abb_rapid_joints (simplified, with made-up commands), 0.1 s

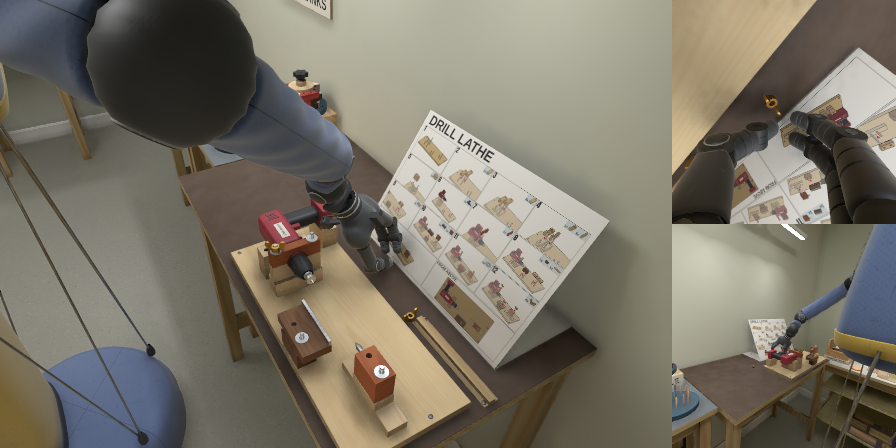R joints 79 66 -120 104 -24 -35 77, 748 -510 50, 53 -9 -84, 70 61 37, 13, tips 0 -18 176, 15 17 178, -15 17 178. Torso joints 939. Base. Camera 244 -1098 749, 42 66 -63, 85 -53 0
MoveAbsJ [78.7,65.6,-120.0,104.0,-23.8,-35.0,76.8], v10, fine, tool0;
g_MoveTo 13.2;
Set_thumb [0.0,-18.3,176.4];
Set_index [15.2,17.3,178.3];
Set_middle [-15.2,17.4,178.3];
Set_torso [939.1];
Set_base [0.0,0.0,0.0];

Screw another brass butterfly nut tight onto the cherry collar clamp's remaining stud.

MoveAbsJ [77.4,65.0,-120.1,103.1,-22.2,-35.1,76.1], v80, fine, tool0;
g_MoveTo 13.1;
Set_thumb [0.0,-18.4,176.6];
Set_index [15.2,17.7,178.2];
Set_middle [-15.2,17.9,178.2];
